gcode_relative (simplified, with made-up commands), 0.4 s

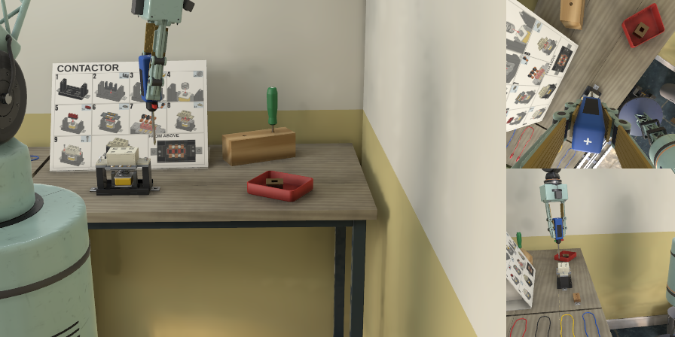R 360 -646 253, 8 13 -99, -90 44 -1, 41. Base. Camera -1022 542 637, 63 -71 -31, -75 -66 -2

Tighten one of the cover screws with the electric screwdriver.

G91 G1 X1.3 Y22.0 Z-0.8 A-0.5 B0.2 C0.4 S25.1
